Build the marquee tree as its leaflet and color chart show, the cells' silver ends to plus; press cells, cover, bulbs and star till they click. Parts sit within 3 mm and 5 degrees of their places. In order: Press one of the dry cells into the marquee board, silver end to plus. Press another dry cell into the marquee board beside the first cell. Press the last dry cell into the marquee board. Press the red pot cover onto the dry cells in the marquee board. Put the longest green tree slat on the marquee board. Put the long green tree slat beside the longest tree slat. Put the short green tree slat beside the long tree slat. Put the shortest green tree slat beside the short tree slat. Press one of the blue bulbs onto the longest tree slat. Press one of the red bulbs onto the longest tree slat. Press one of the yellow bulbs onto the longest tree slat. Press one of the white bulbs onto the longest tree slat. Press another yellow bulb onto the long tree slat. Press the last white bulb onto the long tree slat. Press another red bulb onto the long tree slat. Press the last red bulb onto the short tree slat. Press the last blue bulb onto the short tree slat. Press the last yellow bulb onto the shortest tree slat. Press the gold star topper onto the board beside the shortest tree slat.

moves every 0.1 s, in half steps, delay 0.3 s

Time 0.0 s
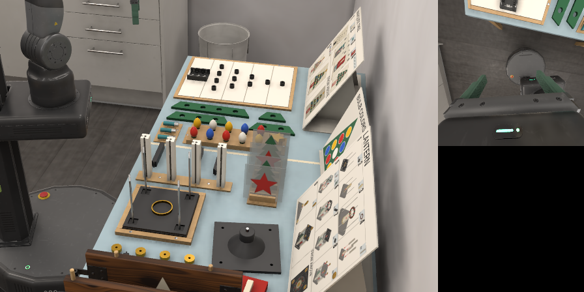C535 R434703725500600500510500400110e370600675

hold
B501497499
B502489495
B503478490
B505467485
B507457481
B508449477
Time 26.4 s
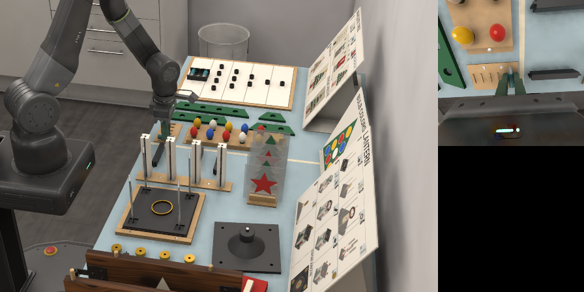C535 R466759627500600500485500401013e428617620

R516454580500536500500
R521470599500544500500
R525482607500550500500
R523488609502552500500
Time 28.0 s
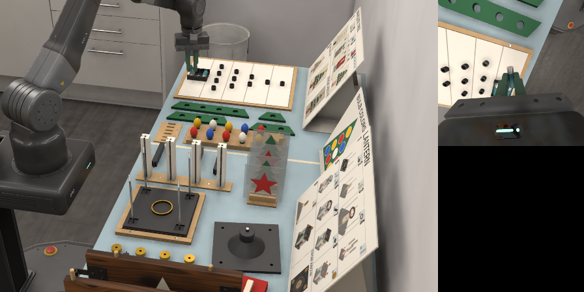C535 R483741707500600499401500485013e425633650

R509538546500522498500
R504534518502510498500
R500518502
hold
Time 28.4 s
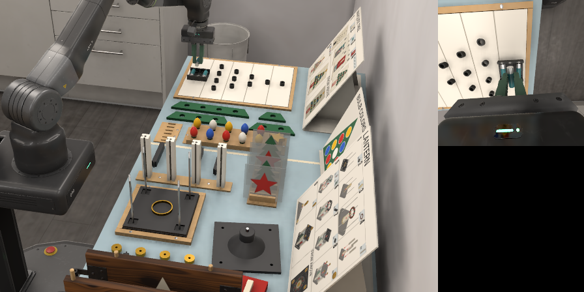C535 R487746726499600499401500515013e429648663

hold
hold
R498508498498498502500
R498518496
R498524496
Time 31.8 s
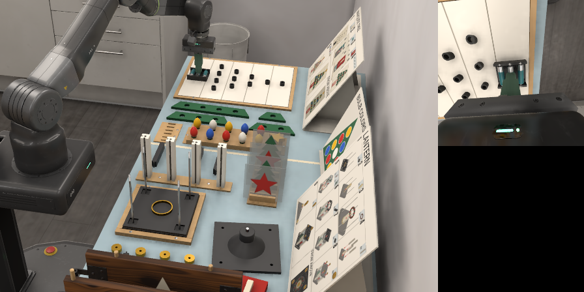C535 R487755727499600499401500517000e431655667

R498510498
R498502498
R498500498
hold
hold
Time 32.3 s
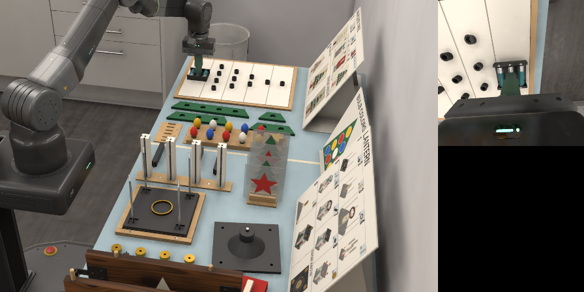C535 R487756727500600499401500517000e431655667

R498482498
R498462494
R501430478
R505410458
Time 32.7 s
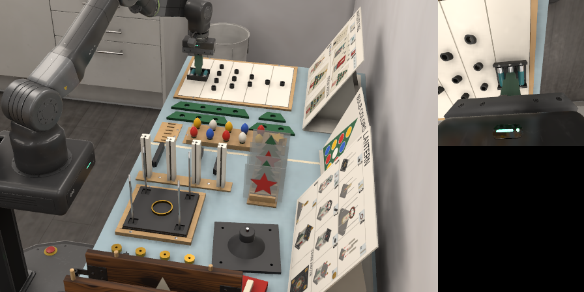C535 R487756727499600499401499517000e431655667

R510406428
R515418400
R517436382500502500500
R517452374500502500536
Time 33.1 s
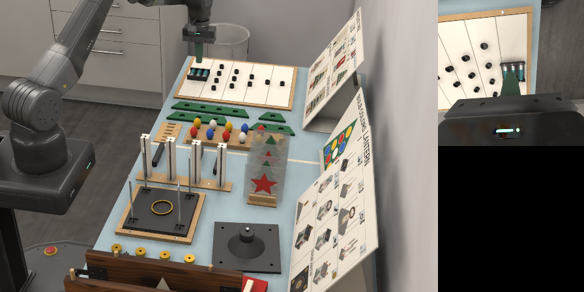C535 R488740720499600499401500517000e429647661

R517466370498502500500
R517474368498502500500
R517480366
R518484364500502500500
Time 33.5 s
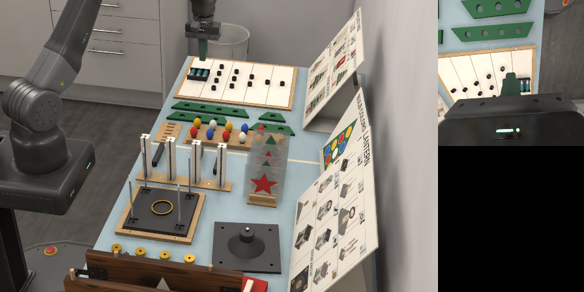C535 R492728695499600500402500518000e428630645

R518490364
R520494364498502500500
R519496366498502500500
R517498366500502500500
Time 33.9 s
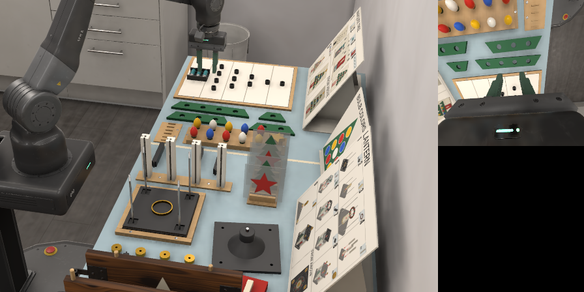C535 R496724666499600500402500519036e427620629

R518498364500502500500
R518498364498502500500
R518498364498502500500
R518498364
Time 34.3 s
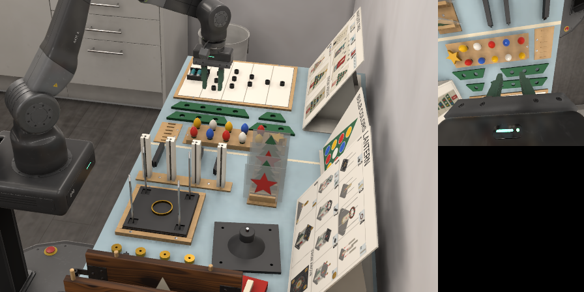C535 R501724637499600500402499521036e427615615

R518500364500502500500
R519498366
R519498366498502498500
R519498366498502498500
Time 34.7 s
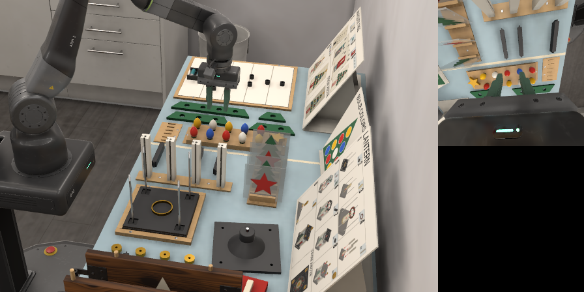C535 R505723608499600500402499522036e429613603

R517500366498502500500
R517500366498502500500
R519498366
R519498366500502500500
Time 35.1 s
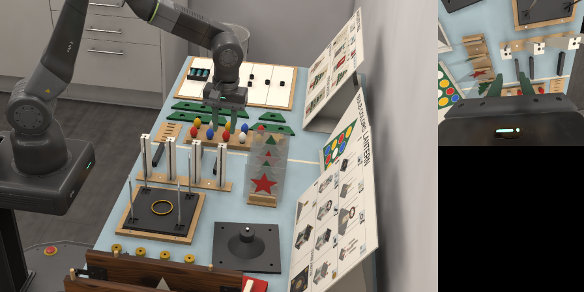C535 R509723579500600500403500523036e432613592

R519500366500504500500
R517502366
R517502366
R519504366498502498500
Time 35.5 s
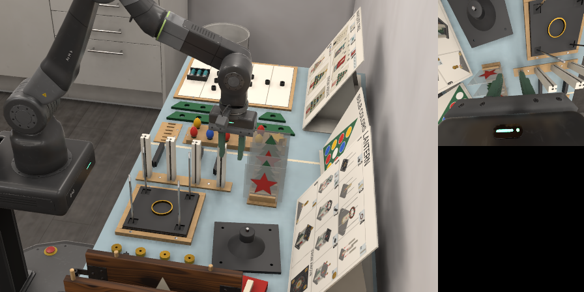C535 R514723550499600500403499525036e438617580

R519508368
R517512368498502500500
R517516368
R517522370500502500500
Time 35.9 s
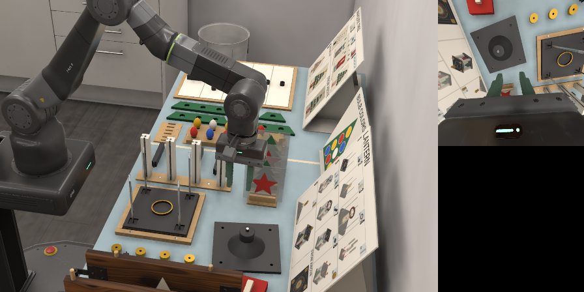C535 R518725521500600500404500526036e446624566

R517532374
R517544378498502498500
R515556398498502498500
R510564424
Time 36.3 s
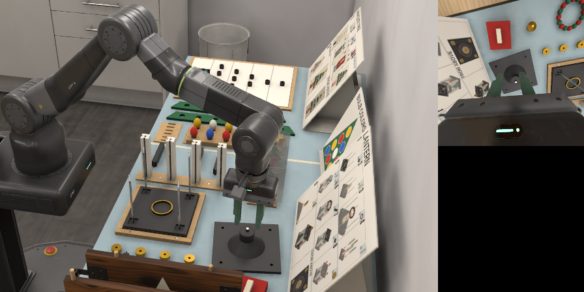C535 R522728496499600500404499527036e454638550

R505556460
R500540486
R500516500
R500504502
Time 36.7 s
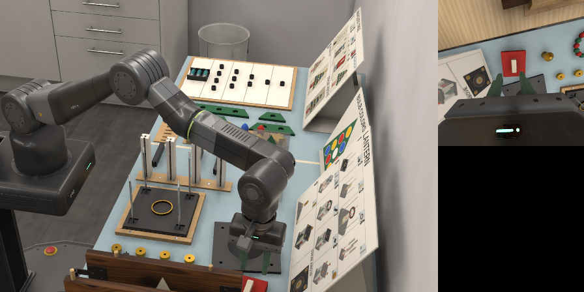C535 R525742472499600501404499528036e460657535

hold
hold
hold
hold
R498496506
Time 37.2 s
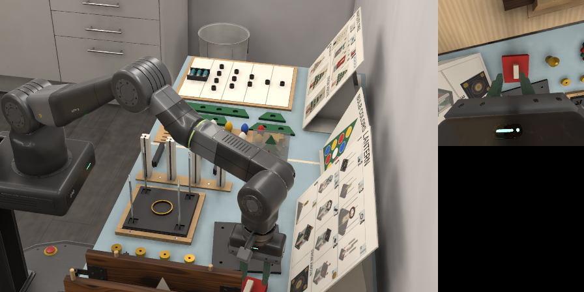C535 R526746471500600500404500528036e462660533

hold
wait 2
R490506510500504500500
R482514518500506500500
R486530516
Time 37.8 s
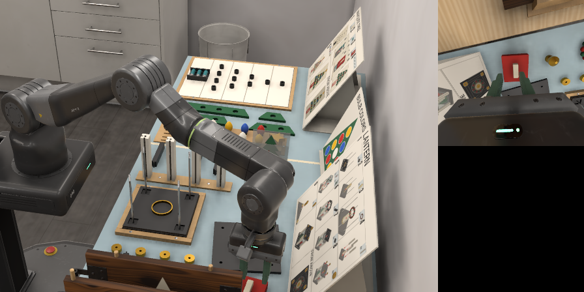C535 R526745472500600500404500528036e462660534

R492544508
R496542504
R498526502
R498510502
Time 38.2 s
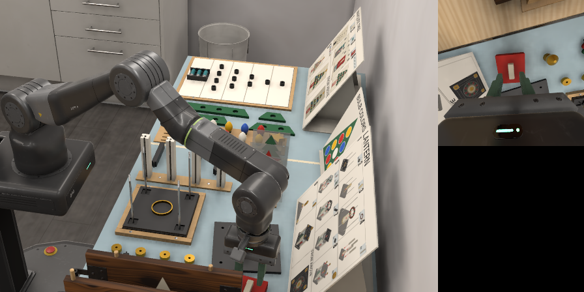C535 R523750474500600500405500531036e461658535

hold
hold
R500496502500500500464
R500498502
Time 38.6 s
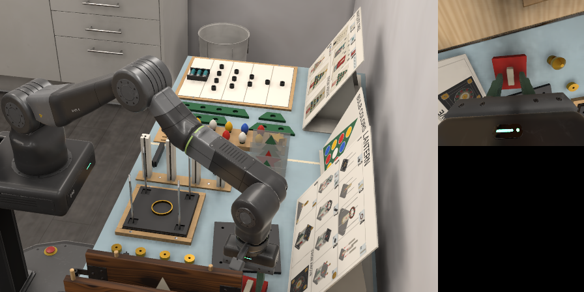C535 R523756474500600500405500531036e462660534

hold
hold
hold
hold
hold
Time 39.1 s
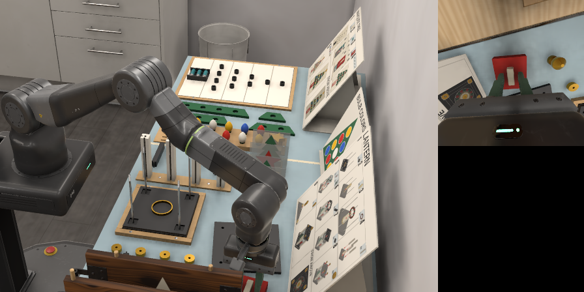C535 R523756474500600500405500531019e462660534

hold
R498484502
R498468502
R498444502
R498424502
R500408502
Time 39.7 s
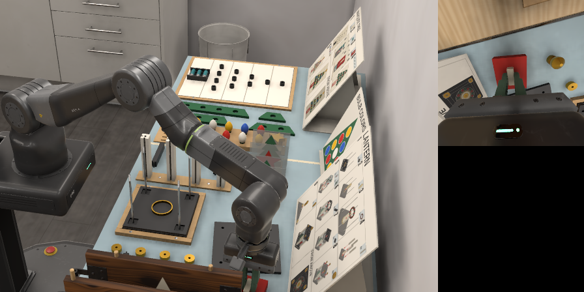C535 R523754474500600500405500531013e462660534

R498404502
R498410502
R498422502
R500442502
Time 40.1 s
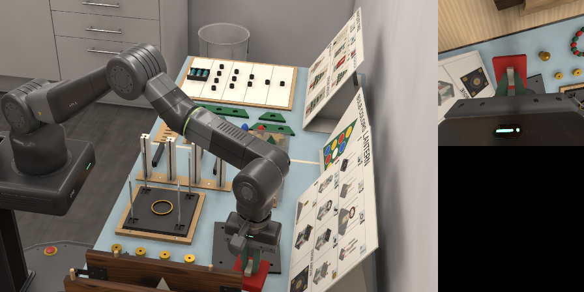C535 R523737474500600500405500531013e459654536

R500464504
R498482504
R498492502
hold
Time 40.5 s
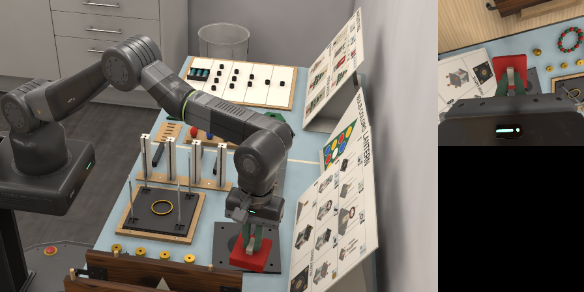C535 R523723474500600500405500531013e457649537

hold
hold
hold
B500503500
B500512500
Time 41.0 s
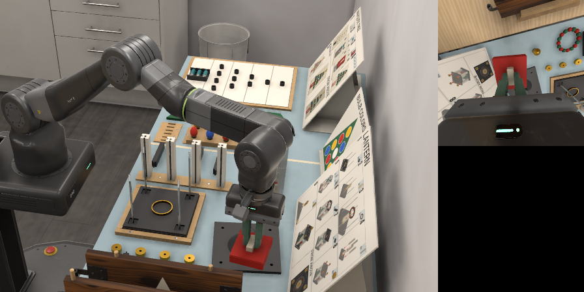C535 R523722474500600500405500531013e457649537

B500524500
B501536500
B501547500
B501555500
B501560500
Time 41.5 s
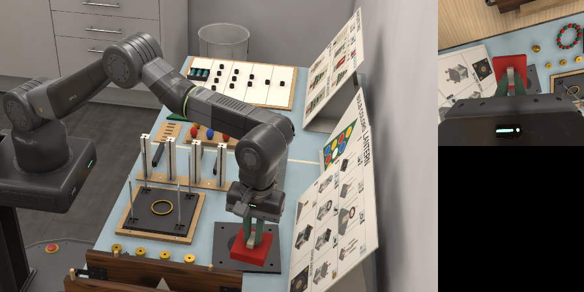C535 R524722479500600501405500531013e457649542

B501564500
B501565500
B501563500
B501558500
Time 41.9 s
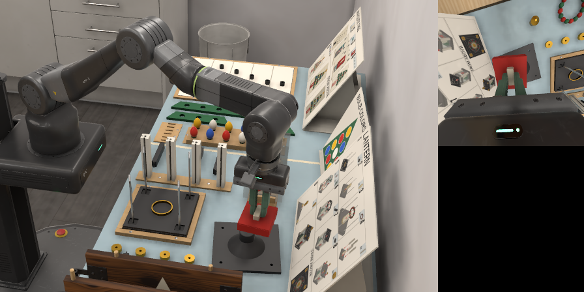C535 R528722498500600500405500531013e462649565

B500550500
B500541500
B500531500
B501519500
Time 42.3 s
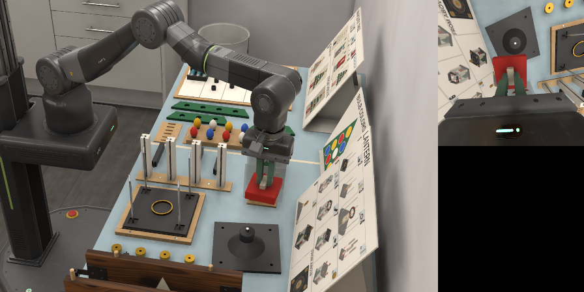C535 R533722525500600500405500531013e467649591

hold
hold
hold
hold
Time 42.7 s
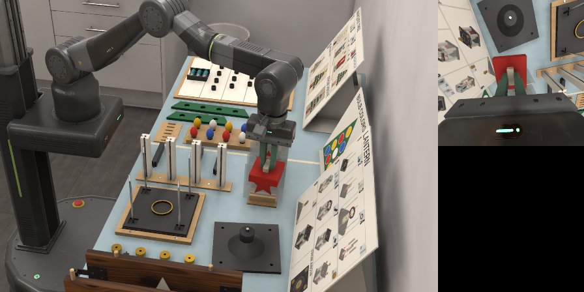C535 R535721542500600500405500531013e469649605

hold
R493498520500496500500
R489498540500490500500
R482496570500482500500
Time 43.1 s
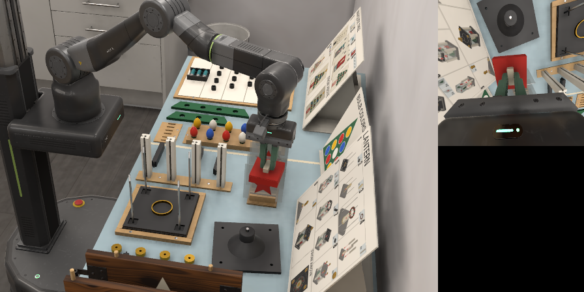C535 R536722542500600500405500531013e469649605

R476496593500476500500
R471496607500472500500
R469496609500472500500
R469498609500472500500
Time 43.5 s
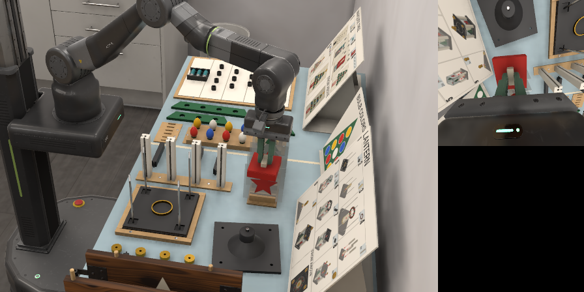C535 R534722550500600500403499524013e466642610

R471498611500472500500
R471498611500470500500
R469498609500470500500
R469498609502472500500
